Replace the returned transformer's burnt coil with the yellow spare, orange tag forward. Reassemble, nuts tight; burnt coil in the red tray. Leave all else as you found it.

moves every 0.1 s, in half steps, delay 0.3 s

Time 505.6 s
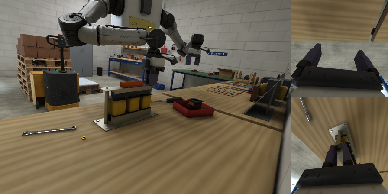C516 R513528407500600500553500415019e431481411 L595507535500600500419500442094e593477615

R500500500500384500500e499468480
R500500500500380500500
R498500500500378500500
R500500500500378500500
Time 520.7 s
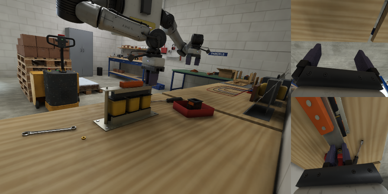C516 R513528408500600500435500576017e434461401 L595507535500600500419500442094e593477615

R500498500500380500500
R500498500500378500500
R500500500500378500500
R500500500500380500500e506480494
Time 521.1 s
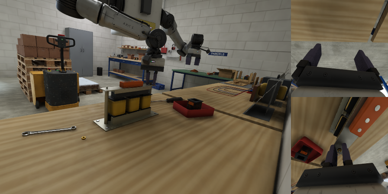C516 R513528408500600500400500500017e435457399 L595507535500600500419500442094e593477615

R502500500500388500483
R500500500500426500500
hold
hold
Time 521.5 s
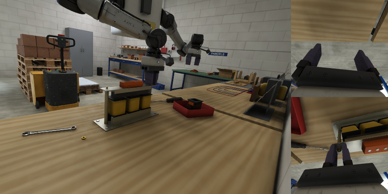C516 R513528408500600500436500424017e437453398 L595507535500600500419500442094e593477615

hold
hold
R500500500500508500500
R500500500500546500500
R500500500500588500500e496508502
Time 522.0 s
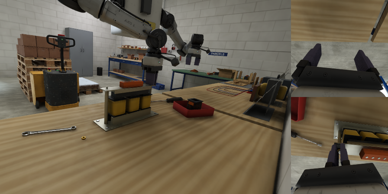C516 R513528408500600500454500411009e437452398 L595507535500600500419500442094e593477615

R500500500500610500500
R500500500500612500500
R500500500500612500500
R500500500500614500500
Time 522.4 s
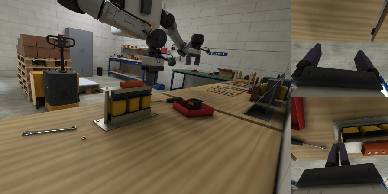C516 R513528408500600500429500430009e437453398 L595507535500600500419500442094e593477615

R500500500500616500500
R500500500500616500500e494514506
R500500500500614500500
R500500500500614500500
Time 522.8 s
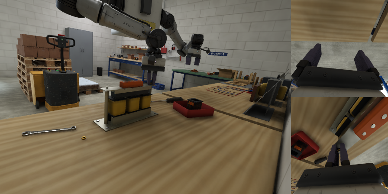C516 R513528408500600500400500504009e435457399 L595507535500600500419500442094e593477615

R500500500500614500500
R500500500500614500500
R500500500500614500500e496516506
R500500500500614500500
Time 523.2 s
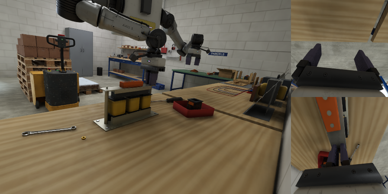C516 R513528408500600500435500576009e434461401 L595507535500600500419500442094e593477615

R502500500500616500500
R500500498500614500500
R500500498500614498500
R500500498500614498500e495518510
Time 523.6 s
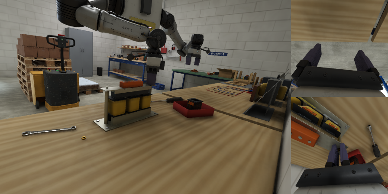C516 R513528408500600500501500600009e433465402 L595507535500600500419500442094e593477615

R500500498500614500500
R500500498500614500500
R500500498500616500500
R500500498500614500500e497522512
